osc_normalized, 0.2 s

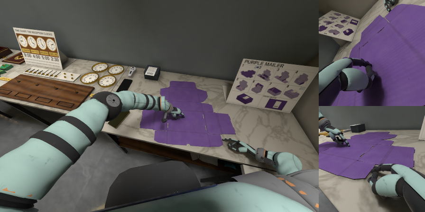R 190 -428 0, 1 76 -65, 99 -10 -9, 0, tips 27 65 80, 28 94 100, 4 34 54. L 438 -186 5, 2 -5 -100, -9 99 -5, 0, tips 28 -65 79, 25 -95 101, 5 -34 54. Base. Head -10 49. Camera 102 -14 615, 59 -11 -80, -17 -99 1

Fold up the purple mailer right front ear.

[-0.007, -0.058, 0.044, -0.170, 0.037, -0.005, 1.00, 0.000, 0.000, 0.000, -0.013, -0.001, 0.007, 0.000, 0.000, 0.000, 0.004, 0.001, -0.002, 0.000, 0.000, 0.000, 1.00, 0.000, 0.000, 0.000, 0.000, 0.000, 0.000, 0.000, 0.000, 0.000, 0.000, 0.000, 0.000, 0.000, 0.000]
